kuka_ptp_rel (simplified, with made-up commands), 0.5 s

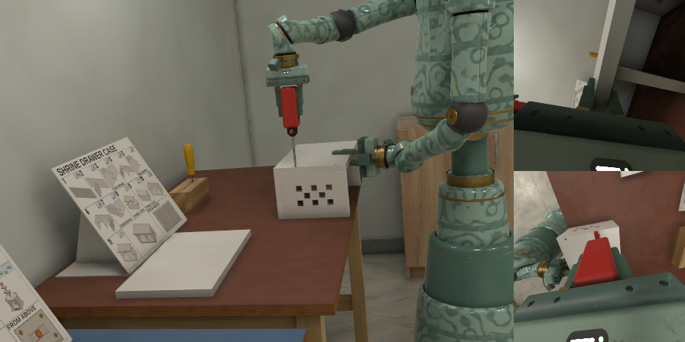R joints 76 -8 -82 58 107 -111 14, 471 81 1101, 1 0 -100, 100 -5 1, 42. L joints 2 5 -62 72 -97 -54 46, 362 -51 939, 94 -34 0, 0 0 -100, 17. Torso joints 507. Base. Camera 298 1729 1297, 17 -96 -21, -98 -15 -11

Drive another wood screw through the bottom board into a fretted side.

R: PTP_REL {A1 -0.15, A2 -0.07, A3 -0.05, A4 -0.08, A5 -0.20, A6 0.15, A7 -0.07}
R: GRIP(31.8)
L: PTP_REL {A1 -0.05, A2 0.19, A3 0.08, A4 0.38, A5 0.11, A6 0.16, A7 -0.24}
L: GRIP(0.0)
